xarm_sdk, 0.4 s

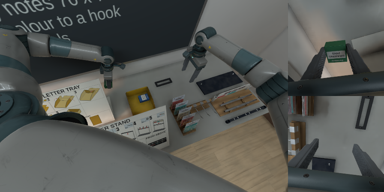R 687 -37 179, 0 -1 -100, 75 66 -1, 90. L 481 440 97, -4 20 -98, -86 -51 -7, 52. Base. Head 23 60. Camera 119 28 780, 46 19 -87, 38 -92 0
right.set_servo_cartesian([686.9, -36.8, 179.3, -179.7, 0.3, 131.1])
right.set_gripper_position(596)
left.set_servo_cartesian([480.6, 439.7, 97.2, -176.0, 11.3, -58.6])
left.set_gripper_position(347)
base.move(0.0, 0.0, 0.0)
head.move(22.6, 60.0)

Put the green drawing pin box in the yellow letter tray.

right.set_servo_cartesian([686.7, -36.8, 179.4, -179.7, 0.3, 131.1])
left.set_servo_cartesian([491.6, 332.4, 129.6, -176.7, 12.0, -49.5])
left.set_gripper_position(282)
base.move(0.0, 0.1, 0.0)
head.move(22.4, 60.0)
